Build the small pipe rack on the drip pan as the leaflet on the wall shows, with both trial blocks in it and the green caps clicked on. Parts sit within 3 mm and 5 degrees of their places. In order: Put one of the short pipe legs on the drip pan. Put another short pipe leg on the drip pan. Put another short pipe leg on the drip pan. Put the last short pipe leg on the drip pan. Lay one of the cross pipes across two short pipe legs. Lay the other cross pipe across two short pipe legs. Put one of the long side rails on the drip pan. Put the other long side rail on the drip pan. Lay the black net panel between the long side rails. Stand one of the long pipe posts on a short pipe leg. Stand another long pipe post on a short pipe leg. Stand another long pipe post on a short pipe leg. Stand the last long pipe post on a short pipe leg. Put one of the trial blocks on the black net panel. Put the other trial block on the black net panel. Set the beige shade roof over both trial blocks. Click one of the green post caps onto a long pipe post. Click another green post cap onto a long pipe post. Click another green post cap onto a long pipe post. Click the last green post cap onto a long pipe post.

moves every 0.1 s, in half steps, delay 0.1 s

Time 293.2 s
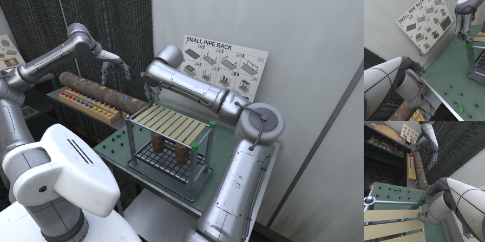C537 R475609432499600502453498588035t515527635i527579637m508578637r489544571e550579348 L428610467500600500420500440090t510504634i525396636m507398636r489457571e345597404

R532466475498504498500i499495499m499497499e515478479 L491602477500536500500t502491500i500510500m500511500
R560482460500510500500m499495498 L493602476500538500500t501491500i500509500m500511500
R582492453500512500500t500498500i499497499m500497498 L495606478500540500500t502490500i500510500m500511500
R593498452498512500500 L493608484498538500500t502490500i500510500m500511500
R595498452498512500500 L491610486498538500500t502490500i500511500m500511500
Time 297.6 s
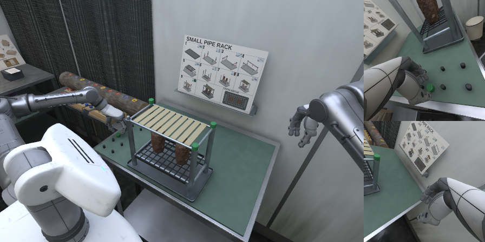C537 R594602369500600500506500600035t514525635i526576636m507576635r489544571e595584262 L423676455500600500400500502032t515473634i525425635m507425635r489456571e336611398

L498510498
L498502498
hold
Lt500499500i500501500m500502500
Lt501496500i500505500m500505500
hold
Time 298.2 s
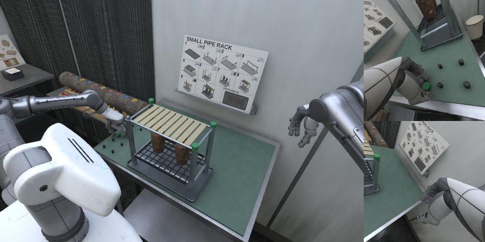C537 R594602369500600500506500600035t514525635i526576636m507576635r489544571e595584262 L423679455500600500400500502032t515473634i525425635m507425635r489456571e336612399

Li500505500m500505500
Lt500497501i500505500m500505500
Li500505500m500505500
Lt500497500i500505500m500505500
Lt501495500i500505500m500505500
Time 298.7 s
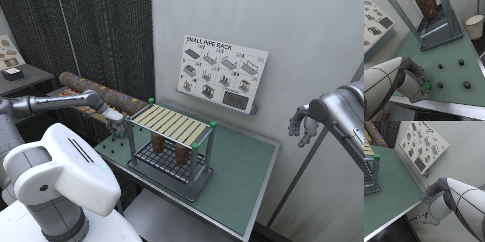C537 R594602369500600500506500600035t514525635i526576636m507576635r489544571e595584262 L423679455500600500400500502019t515468634i526433635m507433635r489456571e336612399

Lt500499500i500505500m500505500
Lt500496499i500502499m500501499
Lt501490497i499503498m500503498r500500498
Lt502484495i499505498m499504497r500500497
Lt501485495m499506497r500500497
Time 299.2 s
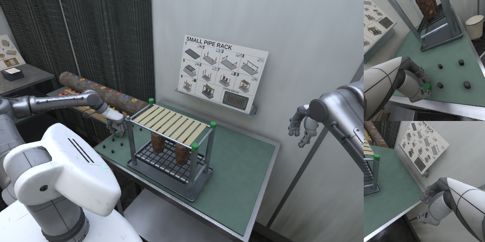C537 R594602369500600500506500600035t514525635i526576636m507576635r489544571e595584262 L423679455500600500400500502015t516467634i526436635m507436635r489456571e336612399

Lt501486496i498508497r500500497
Lt501488497i498509497r500500497
Lt501488497m500506498r500500497
Lt501487496r500500497
L500494498t501487496m500505498r500499497
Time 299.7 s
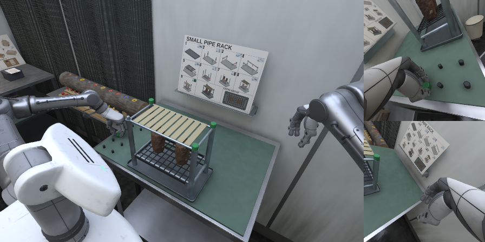C537 R594602369500600500506500600035t514525635i526576636m507576636r489544571e595584262 L423679455500600500400500502012t516465634i526436635m506437634r489456566e336612399

L500476498t501487496r500499497
L501454496t500487496r500499497
L505434487500506500500t500487496r500499498
L512422474500512500500t500487496
L523414460500518500500t500487496r500498499
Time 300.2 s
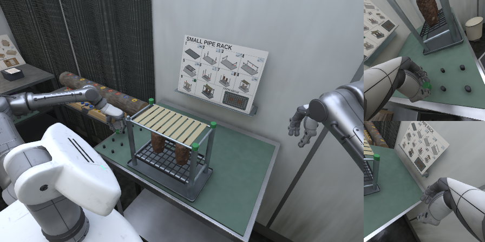C537 R594602369500600500506500600035t514525635i526576636m507576636r489544571e595584262 L423670454500600501400500503012t516465634i526436635m506438635r489455561e335609398

L530412449500524500500t500487496
L533410444498526500500t500487496
L536408443498528500500t500487496
L535410444500528500500t500487496
L533410444500528500500t500487496i498509497e531492528
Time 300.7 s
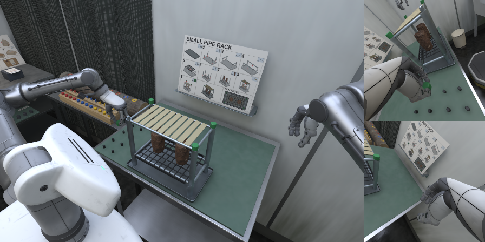C537 R594602369500600500506500600035t514525635i526576636m507576636r489544571e595584262 L431647442500600501403500524012t516465634i526436635m506438635r489453560e338604399

L534410442498528502500t500487496
L536410443498528502500t500487496
L536410443498528500500t500487496
L536410443498528500500t500487496
L536414441498528500500t500487496
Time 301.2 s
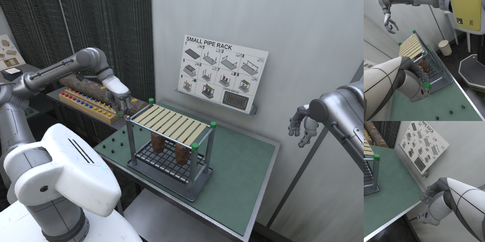C537 R594602369500600500506500600035t514525635i526576636m507576636r489544571e595584262 L440623427500600501413499549012t516465634i526436635m506438635r489453560e347602407

L539420437498530500500t499487496
L539440435498530500500t499487496e567484538
L537462439498526500500t499487496
L527480455500516500500t499487496m500504498
L515490471t499487496
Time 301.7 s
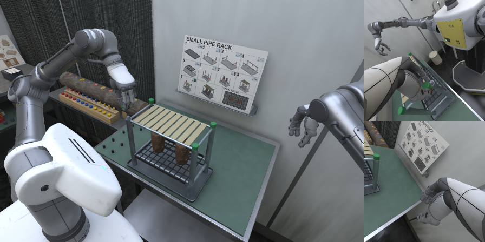C537 R594602369500600500506500600035t514525635i526576636m507576635r489544571e595584262 L451605411500600501428500570012t516465634i526436635m506438635r489453560e362599416

L505496487498500500500t499487496
Lt499487496
Lt499487496
Lt499487496
L498500498t499487496
